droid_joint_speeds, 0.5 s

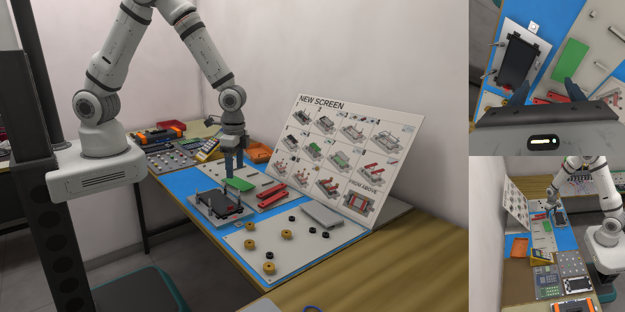R joints 46 30 119 0 31 9, 375 -328 917, 0 0 -100, 82 57 0, 72. Torso joints 543. Base. Camera -90 -1068 1305, 49 79 -37, 84 -54 -3

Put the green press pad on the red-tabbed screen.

[-0.18, 0.01, 0.02, -0.02, -0.03, 0.92, 0.35, 0.000, 0.000, 0.000, 0.000]
